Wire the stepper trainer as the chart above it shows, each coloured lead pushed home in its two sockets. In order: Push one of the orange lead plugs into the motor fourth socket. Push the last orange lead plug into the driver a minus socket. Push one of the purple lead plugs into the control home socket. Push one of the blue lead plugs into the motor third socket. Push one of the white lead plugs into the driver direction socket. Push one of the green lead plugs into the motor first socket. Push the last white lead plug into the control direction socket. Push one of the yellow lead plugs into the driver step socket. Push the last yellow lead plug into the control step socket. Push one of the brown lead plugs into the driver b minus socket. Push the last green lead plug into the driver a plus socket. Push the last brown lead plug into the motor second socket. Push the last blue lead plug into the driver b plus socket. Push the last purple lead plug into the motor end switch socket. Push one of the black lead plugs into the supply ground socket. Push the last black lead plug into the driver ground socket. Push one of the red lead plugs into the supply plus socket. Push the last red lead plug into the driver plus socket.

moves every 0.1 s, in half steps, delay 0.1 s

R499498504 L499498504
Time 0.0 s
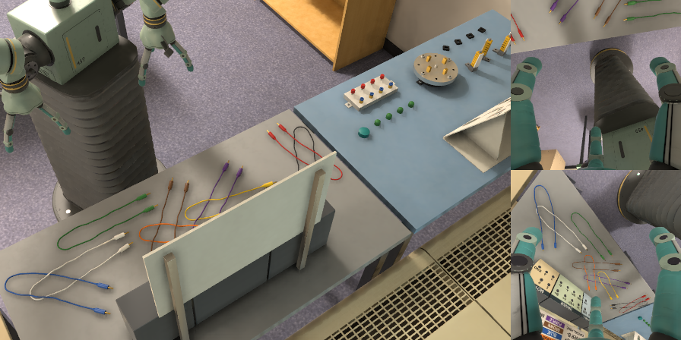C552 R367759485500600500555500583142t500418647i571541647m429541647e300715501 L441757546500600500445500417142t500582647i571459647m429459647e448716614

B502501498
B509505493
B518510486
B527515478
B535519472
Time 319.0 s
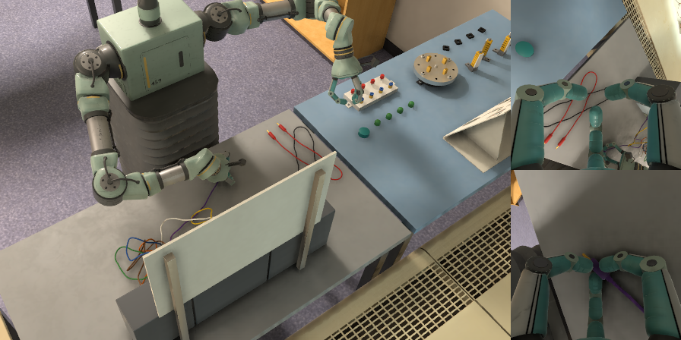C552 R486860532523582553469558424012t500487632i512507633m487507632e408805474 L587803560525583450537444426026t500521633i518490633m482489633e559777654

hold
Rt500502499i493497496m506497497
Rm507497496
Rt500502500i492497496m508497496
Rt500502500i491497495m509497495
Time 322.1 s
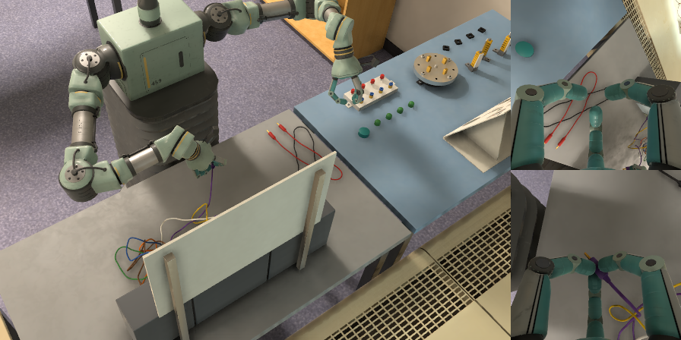C552 R477831515538586535539519410008t500490631i512505633m487506633e389789467 L587803559525583450537444426026t500521633i518490633m482489633e559778654

R467484456472470481500m516497488
R467488456473468483500
R467492456473468483500
R466496455470468484500
R466500455470468484500
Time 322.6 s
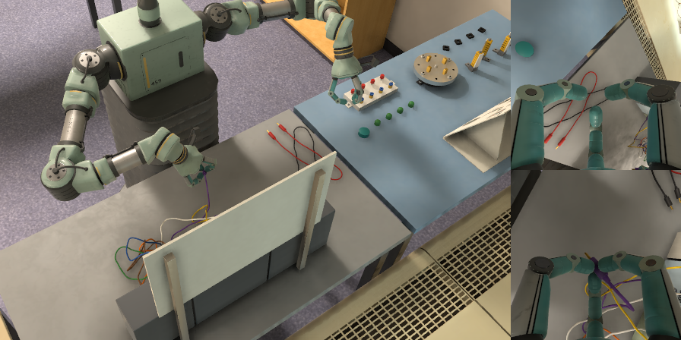C552 R471829505542586527559496419009t500489632i512505633m487506632e380788467 L587803559525583450537444426026t500521633i518490633m482489633e559778654

R465500456469468486500
R466500457470468487500m516498489e457514509
R467500456469468488500i484498489
R467502456468468490500
R467502456468468490500
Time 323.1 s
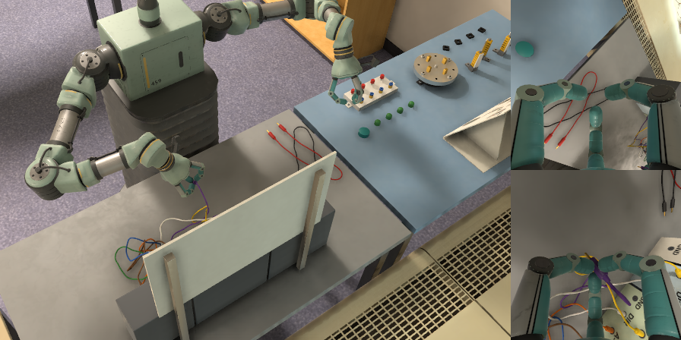C552 R464829495546587518575472440009t500489632i512505633m487506632e369791468 L587803560525583450537444426026t500521633i518490633m482489633e559778654

R466502457468468490500m515498489
R466502457467468492500
R466502457467468494500
R467500456467468494500
R467500456467468494500
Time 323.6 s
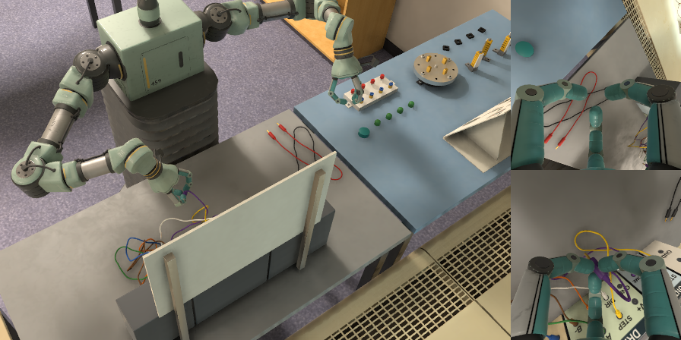C552 R457830485549587508584455470009t500489632i512505633m487506632e360792471 L587803559525583450537444426026t500521633i518490633m482489633e559778654

R466502457466468496500
R466502457466468496500
R466502457467468499500
R467500456467468499500
R469500457466468501500
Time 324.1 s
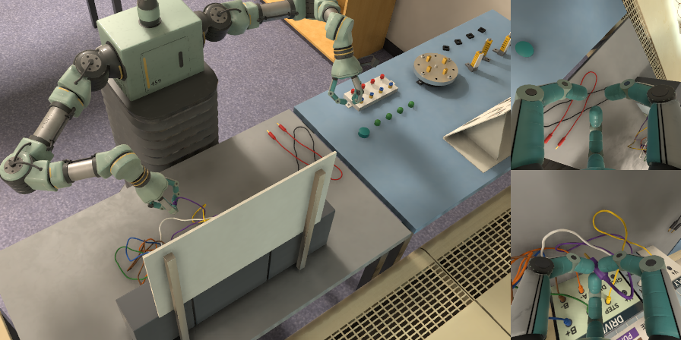C552 R450831474551586499586449504009t500489632i512505633m487506632e351792474 L587803559525583450537444426026t500521633i518490633m482489633e559778654

R468502458466468501500
R468502458466470503500
R468502458466470503500
R468500458466470503500
R469500457465468505500
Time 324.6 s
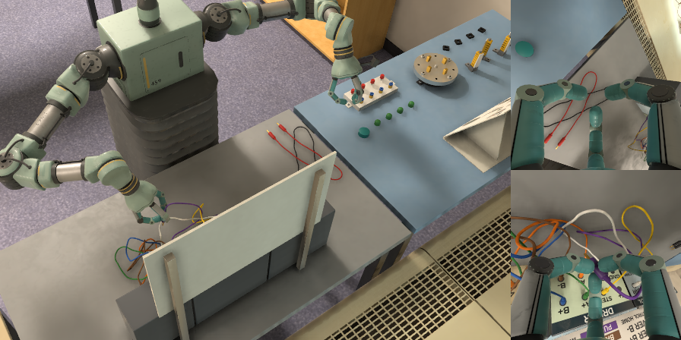C552 R444832464551585489582456537009t500489632i512505633m487506632e344791478 L587803559525583450537444426026t500521633i518490633m482489633e559778654

R468502458467468506500
R468502458465468508500
R468502458467470509500
R470500460467470509500
R470500460466470511500
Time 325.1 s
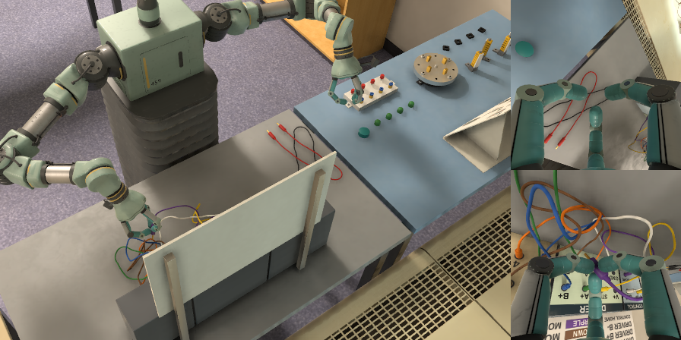C552 R437833454551583479570473566009t500489633i512505633m487506632e338791481 L587803559525583450537444426026t500521633i518490633m482489633e559778654

R468502458466470511500
R468502458468470512500
R471500458466470513500
R471500458468470514500
R470502460468470514500
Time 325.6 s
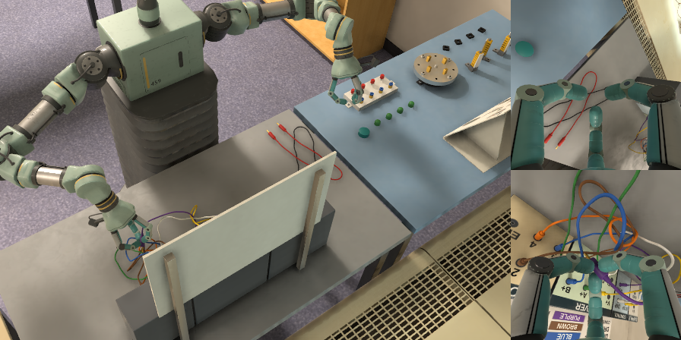C552 R430833444550581470554498584009t500489633i512505633m487506632e334790483 L587803559525583450537444426026t500521633i518490633m482489633e559778654

R468502458467470516500
R474500467474476513500
R485498483484486509500
hold
hold
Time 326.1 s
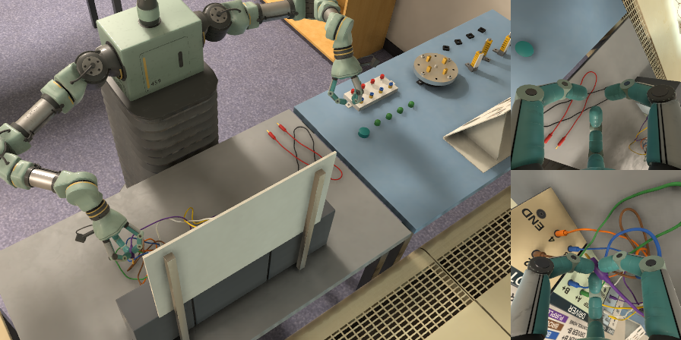C552 R425834436548579463535521591009t500489633i512505633m487506632e331789485 L587803559525583450537444426026t500521633i518490633m482489633e559778654

R499498502
hold
R497498501
R490500490492492504500
R481500475480482511500
R473502465471474517500
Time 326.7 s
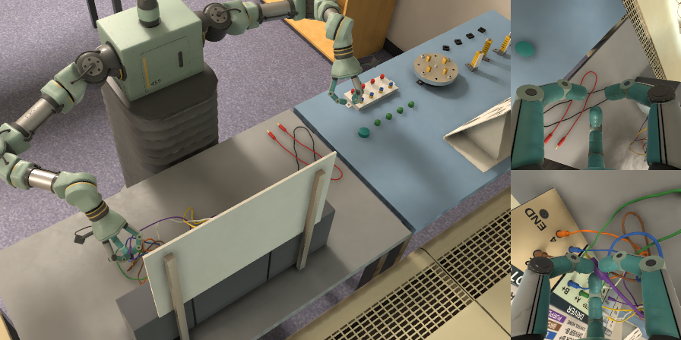C552 R424834435548579462532525592009t500489633i512505633m487506632e331789485 L587803559525583450537444426026t500521633i518490633m482489633e559778654

R472502459469472520500
R472504459469472520500
R474506457469472520500
R478510458470472523500i485498490
R483512457470472523500
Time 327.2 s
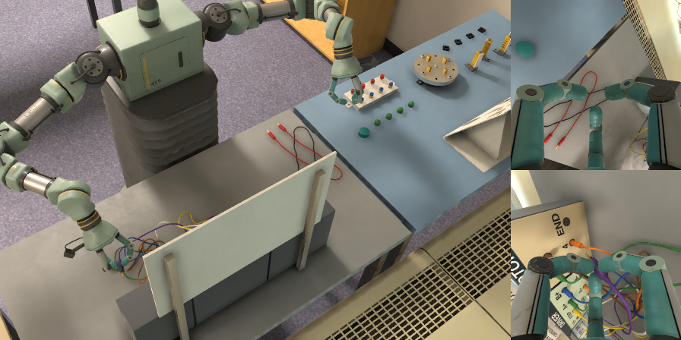C552 R418836424545576453504551586009t500489633i512505633m487506632e330789486 L587803559525583450537444426026t500521633i518490633m482489633e559778654

R490518459470472523500
R495522458471474524500
R503526463471474524500
R513530467473474525500m515498490
R517534468473476525500
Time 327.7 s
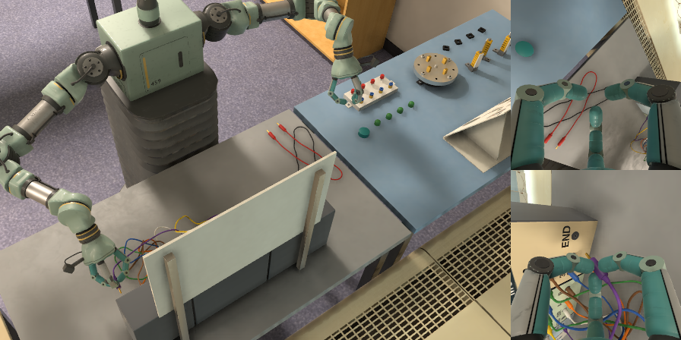C552 R417840415542573446478565572009t500489633i512505633m487506632e333792485 L587803559525583450537444426026t500521633i518490633m482489633e559778654

R522534469474478523500
R524528465481484516500t500500499
R525520464
R518510474
R511502488t500506495i488494491m512494492
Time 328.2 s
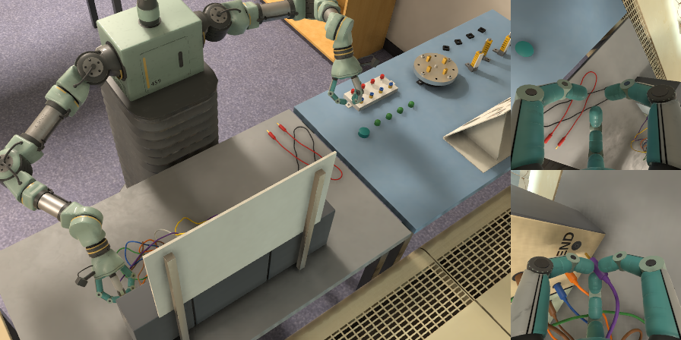C552 R423848407540571442461571559009t500489632i512505632m487506632e342798481 L587803559525583450537444426026t500521633i518490633m482489633e559778654

R501498498
hold
Rt500503498i487495491
Rm513496491
R500496500
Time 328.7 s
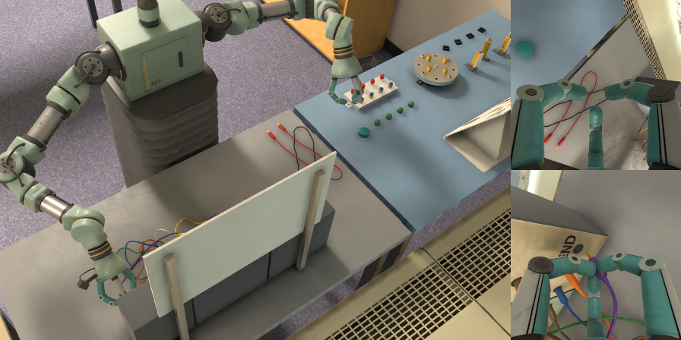C552 R423848406540571442461571559007t500491629i512505632m487505632e342799481 L587803559525583450537444426026t500521633i518490633m482489633e559778654

R504494498
R505492496t500502500
R508490496m514497491
R506490495i487495490m514497490
R505492496
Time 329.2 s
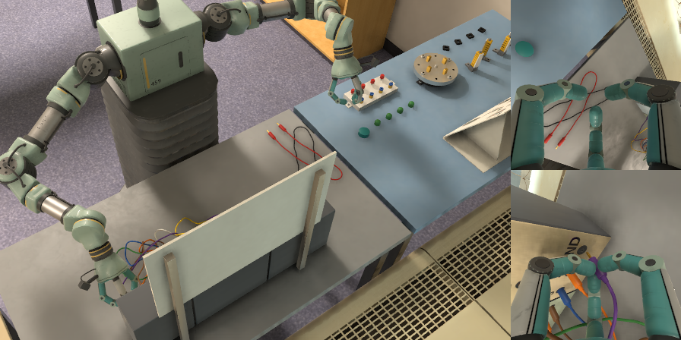C552 R425847405540571442461571559007t500491630i512505633m487505632e343799480 L587803559525583450537444426026t500521633i518490633m482489633e559778654

hold
Ri486496490
R499498502
Rt500501500m515497490
hold
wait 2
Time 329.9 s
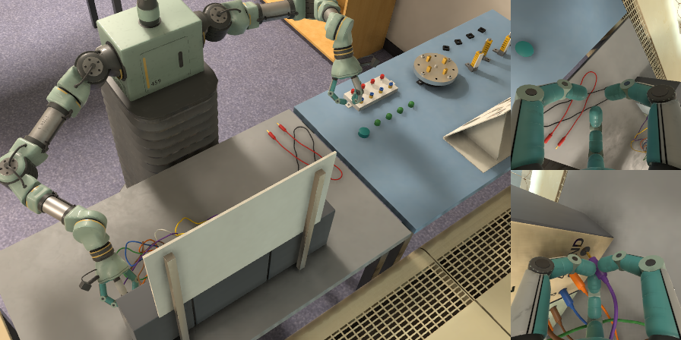C552 R425846405540571442461571559007t500491630i512505633m487505632e344799479 L587803559525583450537444426026t500521633i518490633m482489633e559778654

R501498503t500501501
Ri486496489m515498489
hold
hold
Rt500500501
R497496501
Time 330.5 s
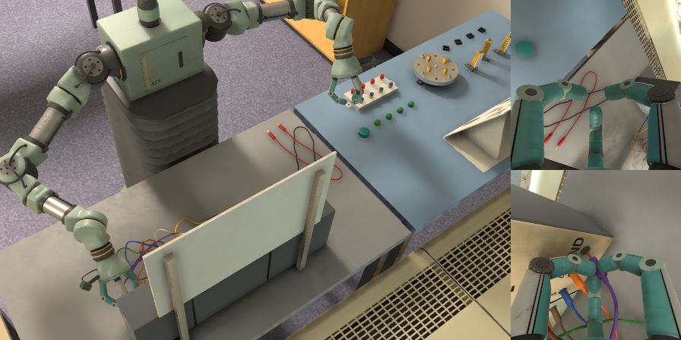C552 R426846405540571442461571559007t500491630i512505633m487505632e344799479 L587803559525583450537444426026t500521633i518490633m482489633e559778654

R497494501
R498494499i485496489
R501494498
R502496497
R503498495
R502500497497498498500
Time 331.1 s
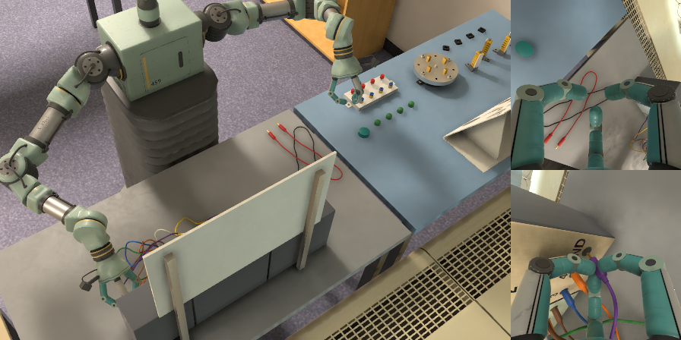C552 R426846404540571442461571559008t500490631i512505633m487505632e345799479 L587803559525583450537444426026t500521633i518490633m482489633e559778654

R502500497492498494500
hold
R500500500m516498489
hold
Rt500500501
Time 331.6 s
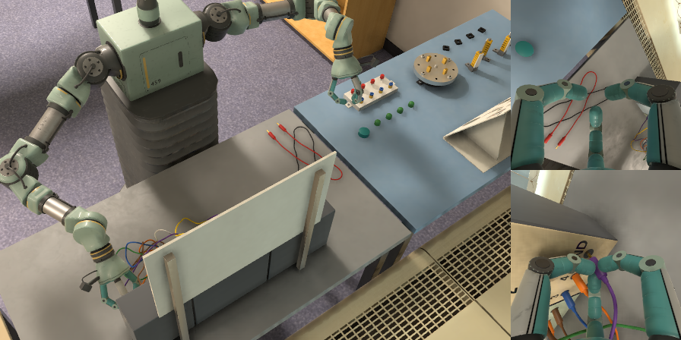C552 R426846403542568439462574556008t500490631i512505633m487505632e344800480 L587803559525583450537444426026t500521633i518490633m482489633e559778654

hold
R500498500498498499500
R498502499488496492500
R499506497479496485500
R501506496474496482500
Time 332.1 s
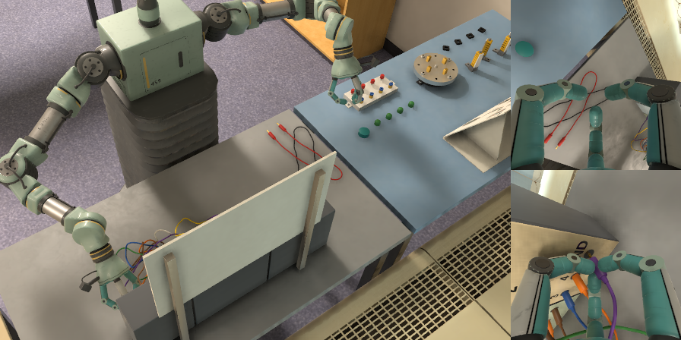C552 R426847403545562436464578551008t500490632i512505633m488505632e342801481 L587803559525583450537444426026t500521633i518490633m482489633e559778654

R501504496475496483500
R503500495480498486500m516499489
R505498493485500490500t500506495i486494491m513495492
R505498493488500492500
R506496492492500494500i487494492
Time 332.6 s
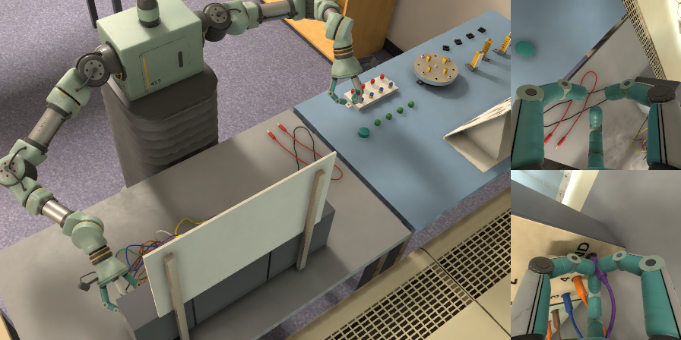C552 R427847402551549429471587540008t500491631i512505633m487505632e341806484 L587803559525583450537444426026t500521633i518490633m482489633e559778654

R507498490t500504497
R508496488497500498500t500504498i486494491
R509498487
R509498487m514494491
R508498488
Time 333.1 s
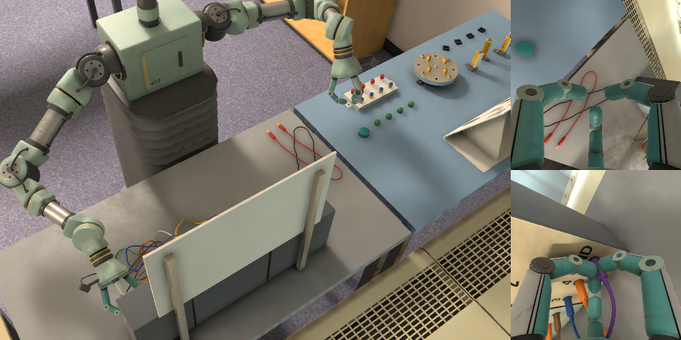C552 R428847400553546428473589537007t500493628i512505633m487506633e342808485 L587803559525583450537444426026t500521633i518490633m482489633e559778654

hold
R506498492
hold
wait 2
R501498498 L484512477500502500500
R498496503t500499501i490496493m510496494 L470528452500506500500
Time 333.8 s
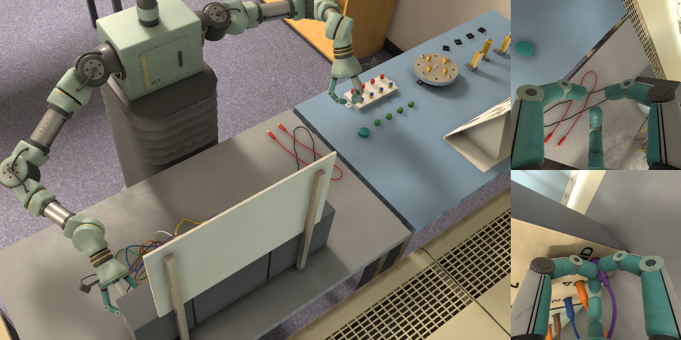C552 R428847400553546428473589537006t500493628i512505633m487506633e342808484 L587803560525583450537444426026t500521633i518490633m482489633e559778654

R497496505t500493503i498500497m502500497 L453544427500510500500
R495496507t500489504i503504499m497503499 L443552414498510499500
R494494508i504505499m496505500 L436556410498512499500
R491490513t500492503i504505500 L434556408498512499500
R480482530t500491503i505504501m494505501 L436556407498512499500
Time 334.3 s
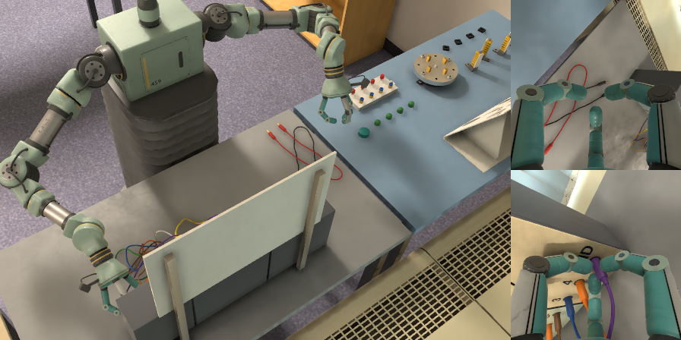C552 R428847401553545428473589537015t500485631i514508632m486507632e341808485 L577812544522583448532444424026t500521633i518490633m482489633e563786641

R468468546502500501500t500495501i503502501m494504501 L435558404498512499500
R455446561510498507500t500498500m495504501 L437560405498512499500
R449428570519494515500t500501499 L439564409498512499500
R447410570525492520500m499501500 L446578419498512499500
R449404567527490521500m501499500 L455592435498512499500
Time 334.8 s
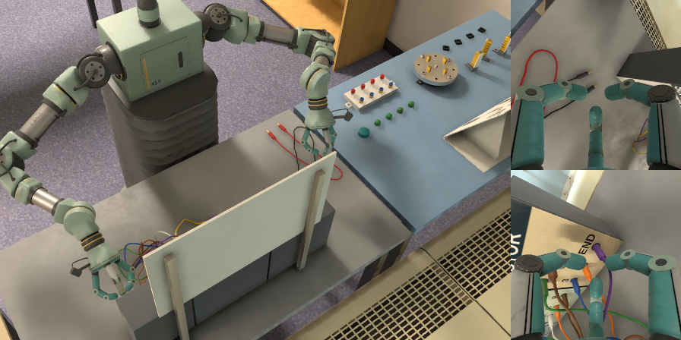C552 R421838410552551431470586540029t500478633i518511633m479513633e331798488 L563826522517582446525443421026t500521633i518490633m482489633e563798621

R451398561528490522500m502498500 L471602458500510500500
R453394557528490522500m503498499 L486600481498510499500
R454392556528490522500 L496586495
R455392554527488524500 L498568503497504501500
R460402548524490521500 L499538504
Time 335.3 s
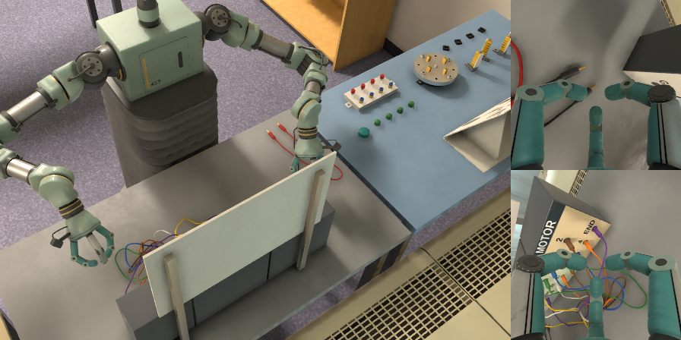C552 R409817424545571446454570554027t500479632i518511633m481511633e322780492 L557848512513582445518443420026t500521633i518490633m482489633e558811614

R467418538521490519500 L501516503
R480446525514494512500 L502502501500500500500
L499498502
hold
R499496502
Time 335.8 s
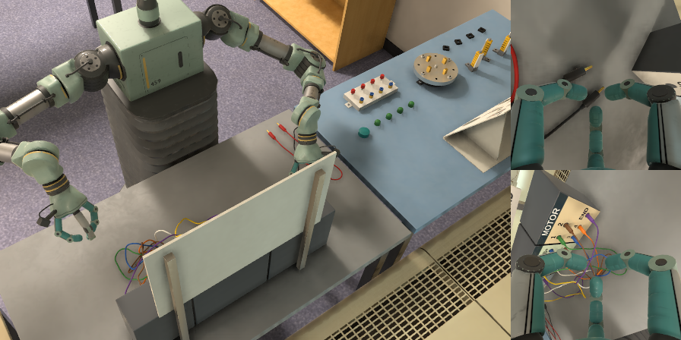C552 R402803431539583459443556560027t500479632i518511633m482511632e323776491 L557853512512582444518443420026t500521633i518490633m482489633e557814615

hold
hold
hold
L503498502
L504496501
L503496502
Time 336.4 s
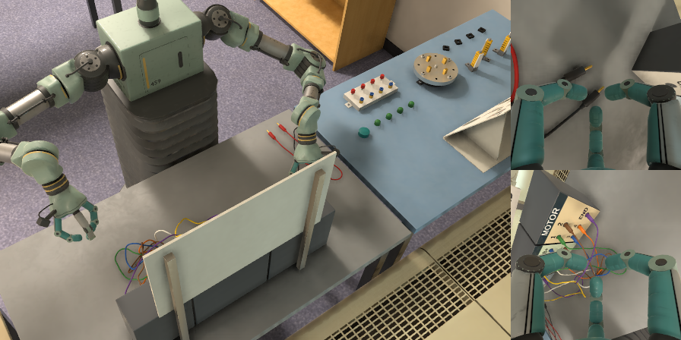C552 R402802431538583459443556560027t500479632i518511633m482511632e323776491 L557853512512582444518443420026t500521633i518490633m482489633e557814615

hold
L501498503
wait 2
L489506498500502500500
L478516492
L474528492500504500500
L477534494
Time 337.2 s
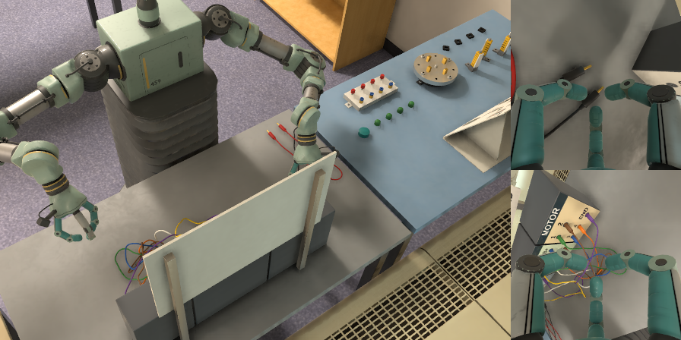C552 R402802431538583459443556560027t500479632i518511633m482511632e323776491 L556854512512582444517443420026t500521633i518490633m482489633e557814614

L488532499
L494524501
L499512502
hold
hold
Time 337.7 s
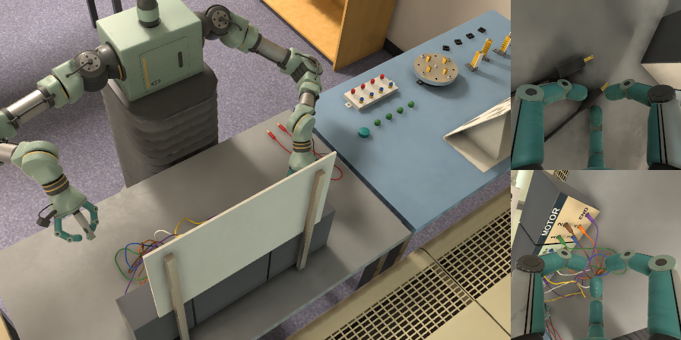C552 R402802431538583459443556560027t500479632i518511633m482511632e323776491 L553860511511582444516443420026t500521633i518490633m482490633e555818614

hold
Lt500495500i496502500m505502500
hold
Lt500495500i495502500m505502500
Lt500496500i495502500m505502500
Lt500496500i495502500m505502500
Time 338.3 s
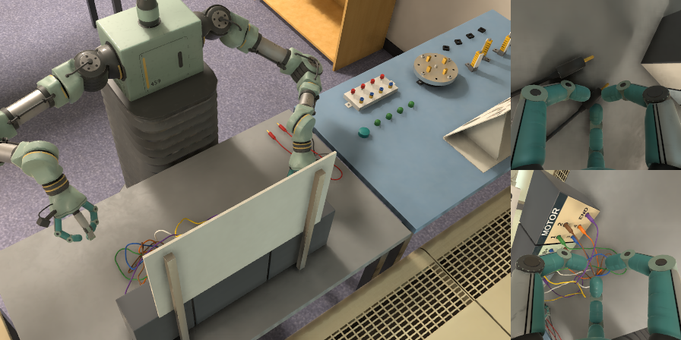C552 R402802431538583459443556560027t500479632i518511633m482511632e323776490 L553861511511582444516443419017t500516633i515492633m486492633e555818613

Lt500496500i499500500m502501500
Lt500499499i497501498m502501498
Lt500498498i495503496m505503496
Lt500499498
Li494502496m506502496
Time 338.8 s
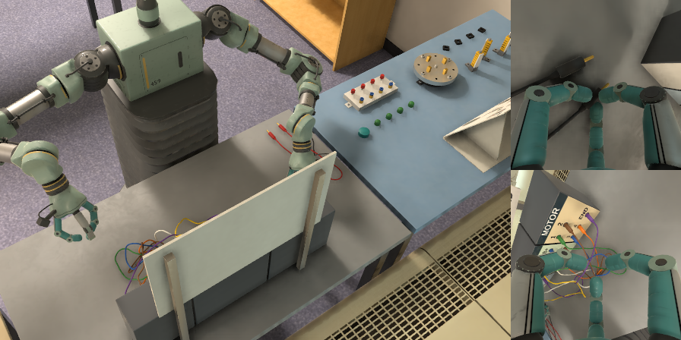C552 R402802431538583459443556560027t500479632i518511633m482511632e323776490 L553861511511582444516443420011t500513632i513494633m488494633e555818614

Lt500499499
Li493502495m507502495
L501496503t500498500i492503495m508503495
L501490503i491503494m509503494
L501482503i490503494m510503494
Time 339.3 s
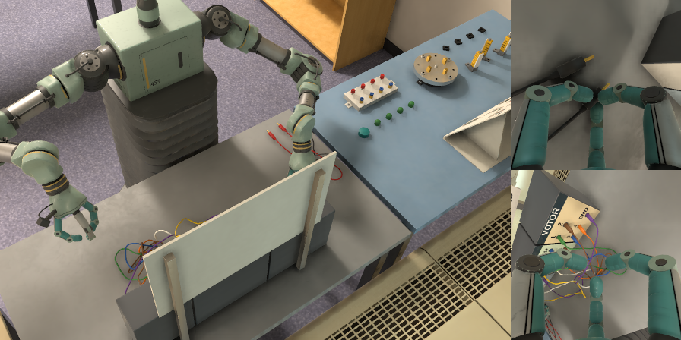C552 R402802431538583459443556560027t500479632i518511633m482511632e323776491 L553861511511582444516443420010t500512630i513494632m488495632e555818614

L499472502t500498499m510503493
L499474502i490503493e502496494
L499482502
Lt500499500m511503493
Li489503493
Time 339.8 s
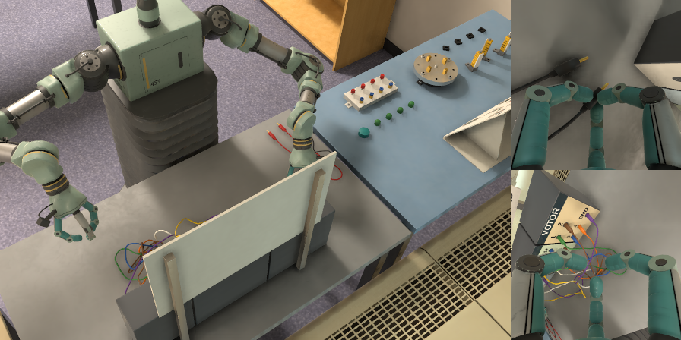C552 R402802431538583459443556560027t500479632i518511633m482511632e323776491 L553857511511582444516443420009t500511630i512494632m488495632e555817613

hold
Lm511502493
hold
Li488503492m512502492
L501482503t500498500i487504491m513503491
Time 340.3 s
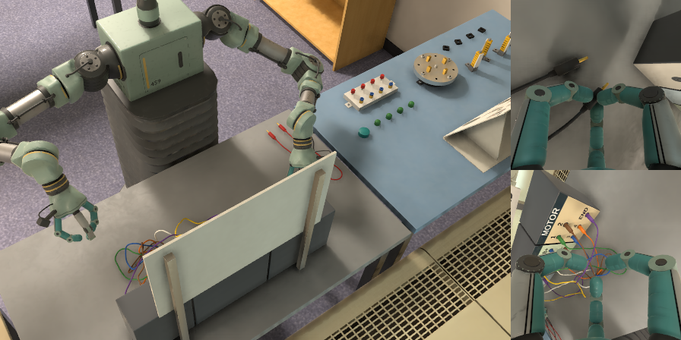C552 R402802431538583459443556560027t500479632i518511633m482511632e323776491 L553857511511582444516443420009t500511630i512494632m488495632e555817613

L499462502498498499500i486504491
L493436493496490499500i486504490m514503490
L484416481494482498500
L465412466491476499500
L445418457489472498500t500499500
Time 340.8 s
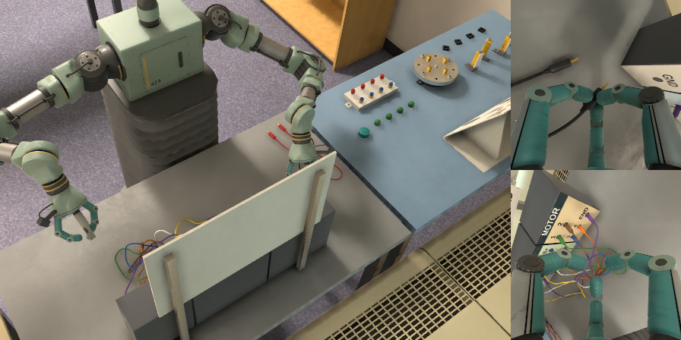C552 R402802431538583459443556560027t500479632i518511633m482511632e323776491 L551845508516580443521441422008t500510630i512494632m488495632e557812608

L420442457491470496500
L402466462489470495500e463520399
L413504457489470495500
L441536447489470495500
L481556443492474494500t500500501m515503490
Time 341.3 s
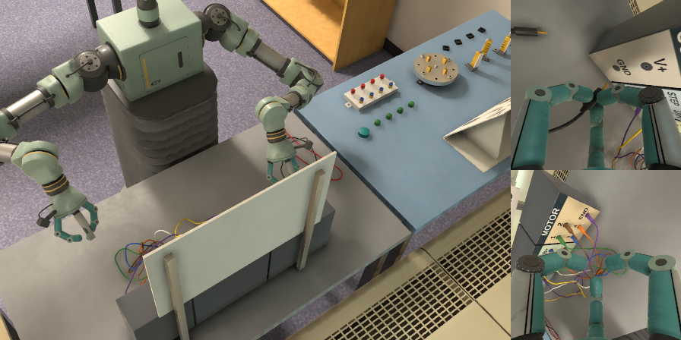C552 R402803431538583459443556560027t500479632i518511633m482511632e323776491 L536836499530575442534434433008t500510630i512494632m488495632e552814591

R502496504 L511558445493480495500
L526542455i485503490
L528524463497494501500m514503490
L520508478
L510500490
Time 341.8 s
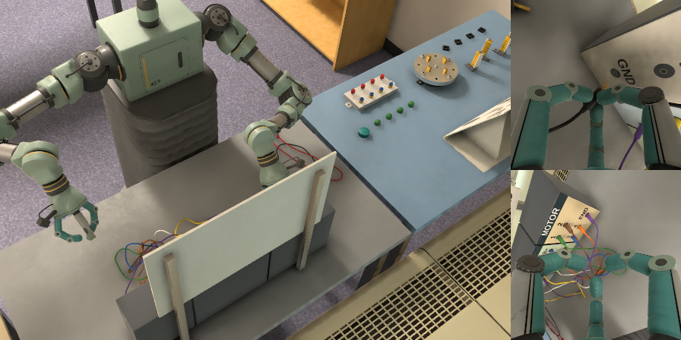C552 R403802431538583459443556560027t500479632i518511633m482511632e323776490 L537847487540572444541431441008t500510630i512494632m488494632e544821582

Lt500500501
L501496503498500499500i485503489
Lt500501501
L501498503
Li485502489m515502489
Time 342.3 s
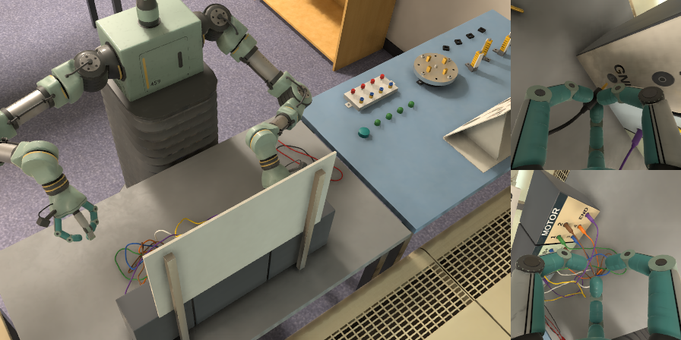C552 R402802431538583459443556560027t500479632i518511633m482511632e323776491 L538848486540572443541430441009t500511631i512494632m488494632e544821581

L502498501t500500501
L503496499
L505494496
L505494496m515503489
L505496496t500500501
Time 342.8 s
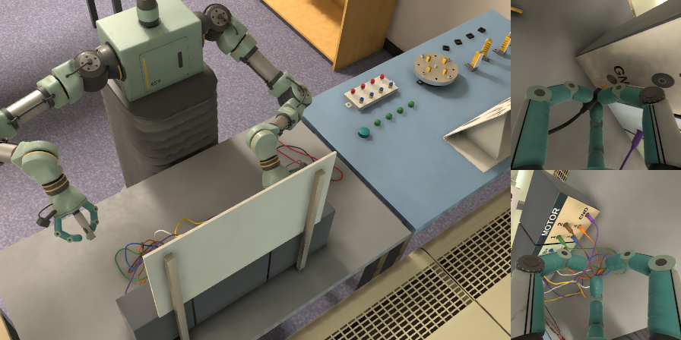C552 R402802431538583459443556560027t500479632i518511633m482511632e323776490 L538848485540572443541430441009t500511631i512494632m488494632e544821581

L505496496
L505496496
L505498496
L505498496
L505498496498500499500
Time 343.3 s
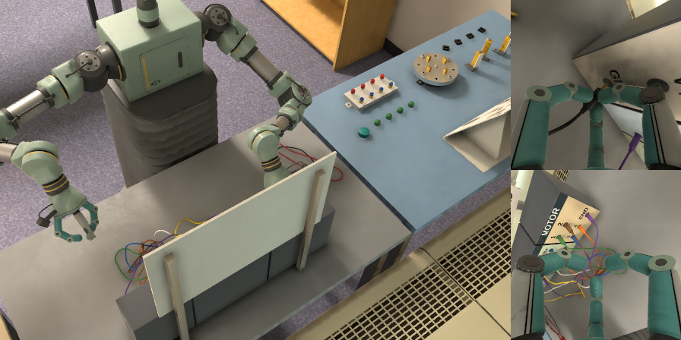C552 R402802431538583459443556560027t500479632i518511633m482511632e323776491 L540847483540572443541430441010t500512632i512494632m488494632e544820580

L504496498497500498500
L502498501
hold
hold
hold
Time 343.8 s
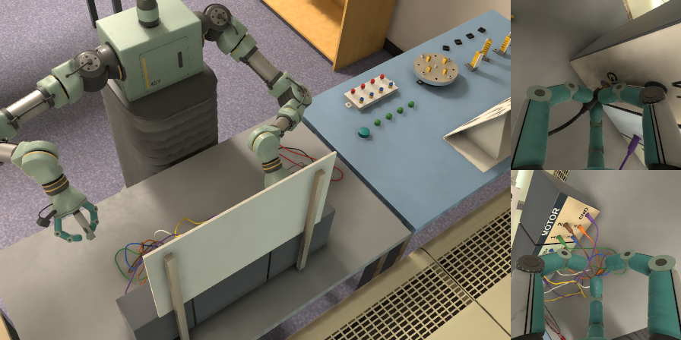C552 R402802431538583459443556560027t500479632i518511633m482511632e323776491 L540847483541571442541429442010t500512632i512494632m488494632e544820580

hold
hold
L502498501495498497500
L501500498490496493500i486502490m514503490
L502500497484498489500i486502491m513502491
L503498495479498485500t500500501
